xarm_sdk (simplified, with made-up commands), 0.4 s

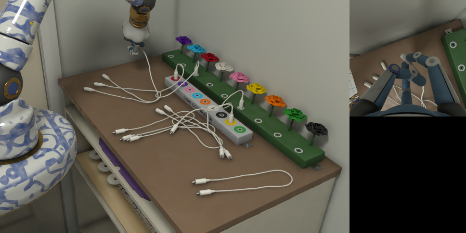R 556 317 951, 14 54 -83, 67 -66 -32, 17, tips 0 28 102, 11 -1 143, -10 -1 142. Base. Camera -67 -922 1585, 45 70 -55, 85 -52 4
arm.set_servo_cartesian([556.0, 317.1, 951.1, -158.8, -27.0, 35.4])
arm.set_gripper_position(101)
arm.move_thumb(0.0, 28.1, 102.5)
arm.move_index(10.8, -1.2, 142.9)
arm.move_middle(-10.3, -0.7, 142.4)
base.move(0.0, 0.0, 0.0)

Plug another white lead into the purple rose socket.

arm.set_servo_cartesian([609.2, 319.1, 966.8, -198.6, -29.8, 70.9])
arm.set_gripper_position(12)
arm.move_thumb(0.0, 28.0, 101.6)
arm.move_index(-7.5, -3.2, 132.7)
arm.move_middle(7.6, -2.5, 132.4)
base.move(-0.1, 0.1, 0.0)
